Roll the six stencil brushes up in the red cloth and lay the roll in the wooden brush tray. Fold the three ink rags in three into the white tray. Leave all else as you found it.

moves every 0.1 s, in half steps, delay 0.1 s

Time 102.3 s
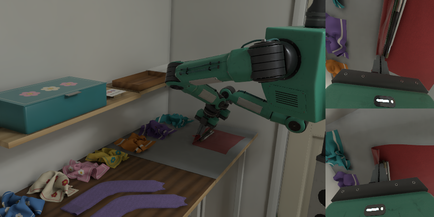C517 R572666699467592519580538453002e668635641 L551667665467592519580538454002e518572590

R508500494510500516500 L509500492510500516500
R508500494508500515500 L509498492508500515500
R506498494508500515500 L508500494508500515500
R506498494507500512500 L506498495507500512500
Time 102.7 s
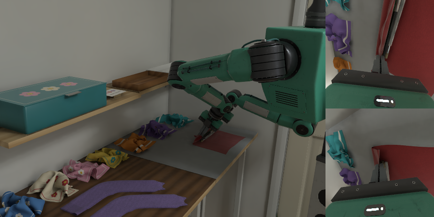C517 R573667698457586526575550456002e675638636 L553667664456586525575550457002e521573592

R504500495506500508500 L504498495504500507500
R501500496503500505500 L501498496503500505500
R501498496501500502500
L501498498
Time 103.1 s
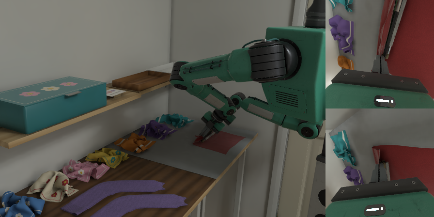C517 R574667697451582529571557458002e679639634 L554667664451582528571557459002e523573593

R501498498
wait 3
R499498498
hold
R499498498
hold
hold
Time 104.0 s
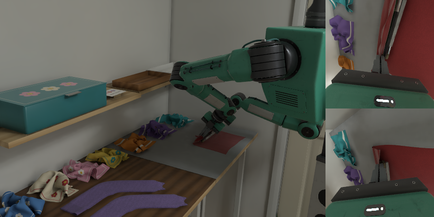C517 R574667697450582529571557459002e680639633 L554667664450582528571557459002e523573593

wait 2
R501498496501500502500 L501500496503500503500
R503498497505500506500 L504500495505500506500
R506498495505500510500 L506500494505500510500
R506498494505498510510 L506500494507500511510
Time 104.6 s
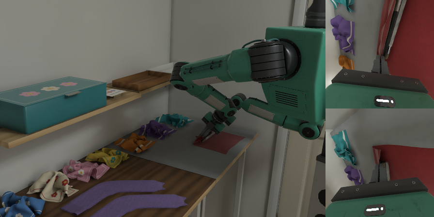C517 R574667697449580530569559459002e681640632 L555667664449581529570559460002e524574593

R508500494506498508506 L506500494508500509506e512502508
R508498494504500507504e509504484 L506500494504500507500
R506500494503500505500 L508500494503500505505
R504500493503500505500 L508500494503500505506
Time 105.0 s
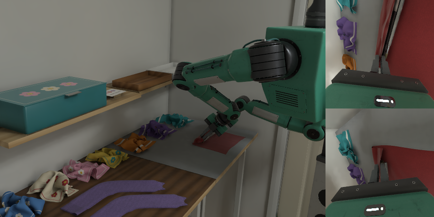C517 R576667696444576532566565462011e685640629 L556667663443576533566565462006e526574595

R509498492 L507498492
R511500491501500502500 L509500492501500502500
R511500493503500503500 L511500493503500503500
R509498492503500503503 L511500491
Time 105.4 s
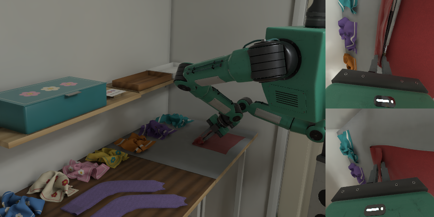C517 R578668695441574534564568463011e688641626 L558668662441573534564568464012e528576596

R509498490501500502500 L511500491501500502500
R511500491501500502500 L511500491501500502500
R511500493501500502500 L511500493501500502500
R511500493501500502500 L509498492501500502500
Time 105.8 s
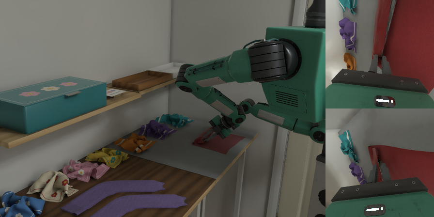C517 R580668693440572535562570464014e692641625 L561668660440572535562570464012e530577597

R513498491 L511498491501500502500
R516496490502500501500 L514498488
R516496488 L516496488
R517498486 L518496489
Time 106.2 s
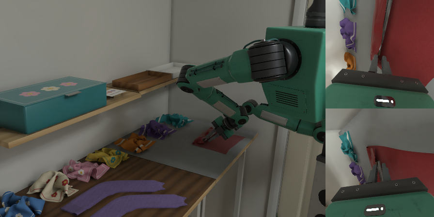C517 R583668692439571535562570465014e695641623 L563668658439571535561571465012e531578597

R517496486 L519496487
R516494488 L519496487e507500504
R516496490 L514498490e508498507
R511498493 L511498493
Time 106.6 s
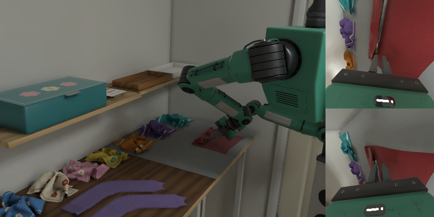C517 R587667690439571535562570465014e698641621 L567668656439571535561571465012e532578598

R506498495
R501498496 L501498496
hold
hold
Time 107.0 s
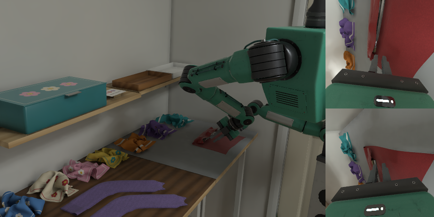C517 R588667689439571535562570465014e700641621 L568668656439571535561571465012e533578598

hold
R501498496499500498500 L501498496499500498503
R504498493496502493506 L504498495496500493508
R509498490491502487500e483500507 L507498492492502485500
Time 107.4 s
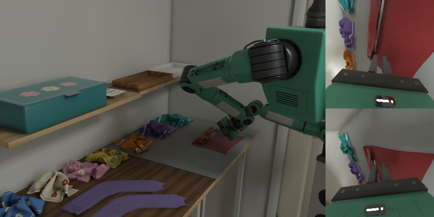C517 R588667689440572535562570464014e700641621 L569668655439571535562570464015e533578598

R510498488487502481507 L508500488489502480506
R513498485485502474500 L510500486487502475500
R515500484483502472506 L513500485483502472506
R517500484482502469500 L515500486481502471500
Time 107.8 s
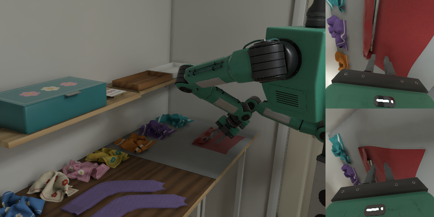C517 R591668687451582529570557458026e696640624 L570668653451582529571557458026e528577595

R520498483482502469506 L515500484481502471506
R520496481482502469500 L515498484482502469500
R518498481482502469507 L515496484482502469506e475498480
R518496482481502471500 L515498484482502469500e479500481
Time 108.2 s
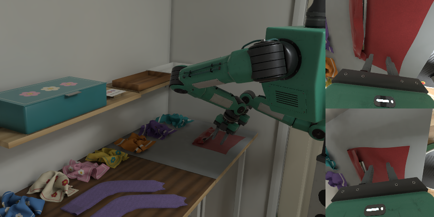C517 R595668683474595516581531450044e688639632 L574668650474595516581531450044e520577589

R518496482481502471504 L515498484483502472504
R518498482485502474500e464496516 L515498484485502474500
R515502484487502479500 L515502486488502478500
R514506488492502485500 L512506487492502485500
